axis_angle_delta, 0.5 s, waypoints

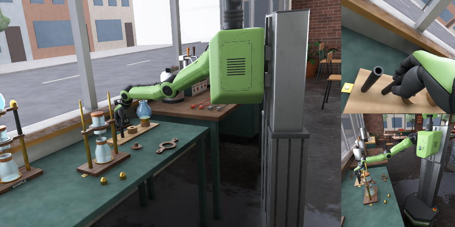R 676 -485 93, 0 0 -100, 75 -67 0, 13, tips 15 33 124, 24 61 125, 6 61 125, -10 40 63. Base. Camera 72 1012 595, 19 -94 -28, -98 -18 -7

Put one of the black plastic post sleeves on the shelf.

position: 0.0 0.0 0.8; rotation: -0.03 -0.18 -0.98 0.4; gripper: 0.0; thumb: 0.0 0.5 -0.1; index: 0.0 -0.2 -0.1; middle: 0.0 -0.2 -0.1; ring: 0.0 0.1 -0.2
base: 0.0 0.0 0.0
